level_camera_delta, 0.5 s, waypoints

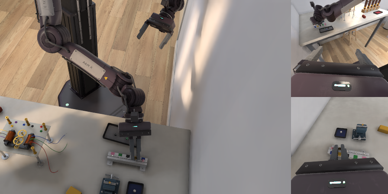R 54 840 390, 10 58 -81, -99 0 -12, 9. L 98 729 884, -49 47 -74, -79 13 60, 110. Camera 888, 8 78 61, 99 -11 0

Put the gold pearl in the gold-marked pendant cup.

R500503500499499501491 L500500500
